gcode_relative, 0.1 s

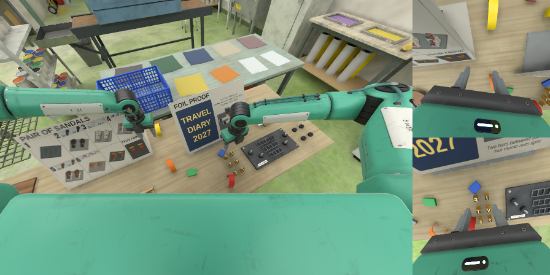R 457 -119 935, 0 0 -100, 47 -88 0, 50. L 496 282 960, 0 0 -100, 17 -99 0, 52. Base. Head 0 57. Camera 126 1 1507, 55 0 -84, 0 -100 0

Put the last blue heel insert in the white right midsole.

T1 G91 G1 X2.1 Y2.0 Z1.3 A0.0 B0.0 C2.5 S60.0
